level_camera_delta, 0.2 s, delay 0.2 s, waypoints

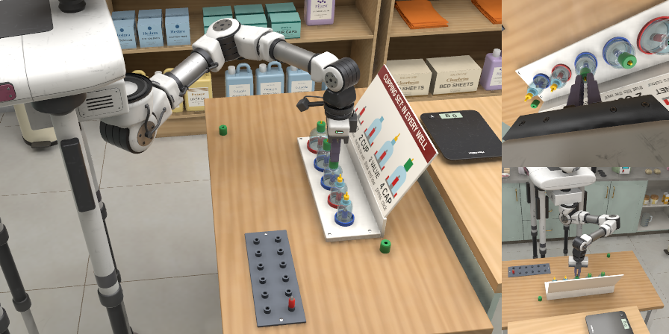R 192 882 1185, 0 100 0, 5 0 100, 8. Base. Camera 991, -1 61 79, 100 2 0

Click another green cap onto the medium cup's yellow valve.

R500496500500500500524 B500500500
